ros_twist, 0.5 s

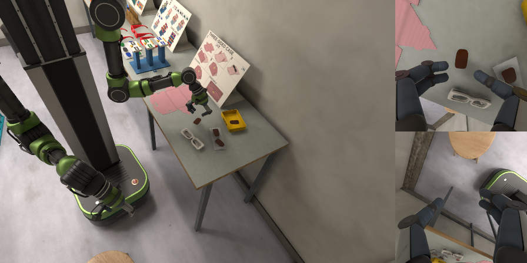R 574 -47 98, 6 9 -99, -82 -56 -10, 67, tips 0 -43 145, 12 42 146, -12 41 146. L 296 521 56, 1 0 -100, 91 42 1, 42, tips 0 30 129, 12 -29 131, -12 -29 130. Base. Camera 961 -68 949, -48 44 -76, 59 80 8

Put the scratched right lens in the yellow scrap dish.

right_twist: {linear: {x: 0.000, y: 0.000, z: 0.000}, angular: {x: 0.00, y: 0.00, z: 0.00}}
right_gripper: {position: 0.068}
right_thumb: {thumb_x: 0.000, thumb_y: 0.000, thumb_z: 0.000}
right_index: {index_x: 0.000, index_y: 0.000, index_z: 0.000}
right_middle: {middle_x: 0.000, middle_y: 0.000, middle_z: 0.000}
left_twist: {linear: {x: 0.001, y: -0.003, z: -0.089}, angular: {x: 0.00, y: 0.02, z: -0.04}}
left_gripper: {position: 0.042}
left_thumb: {thumb_x: 0.000, thumb_y: 0.000, thumb_z: 0.000}
left_index: {index_x: 0.000, index_y: 0.000, index_z: 0.000}
left_middle: {middle_x: 0.000, middle_y: 0.000, middle_z: 0.000}
cmd_vel: {linear: {x: 0.000, y: 0.000}, angular: {z: 0.000}}
